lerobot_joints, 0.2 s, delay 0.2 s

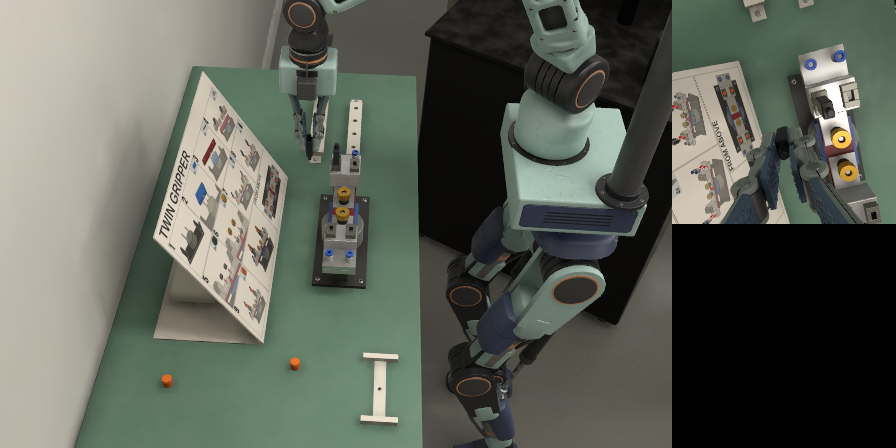R joints -42 24 -43 109 20 55 79, 473 48 195, 0 -1 -100, -100 -1 0, 11. Torso joints 417. Base. Camera 360 1154 1144, 4 -69 -73, -100 -7 1
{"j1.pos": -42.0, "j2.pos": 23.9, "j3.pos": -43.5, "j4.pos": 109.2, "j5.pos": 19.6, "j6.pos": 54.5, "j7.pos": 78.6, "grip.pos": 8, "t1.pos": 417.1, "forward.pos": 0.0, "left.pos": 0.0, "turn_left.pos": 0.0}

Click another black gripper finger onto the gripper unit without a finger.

{"j1.pos": -53.5, "j2.pos": 21.7, "j3.pos": -42.1, "j4.pos": 109.1, "j5.pos": 17.4, "j6.pos": 55.7, "j7.pos": 92.6, "grip.pos": 0, "t1.pos": 417.1, "forward.pos": 0.1, "left.pos": 0.1, "turn_left.pos": 0.0}
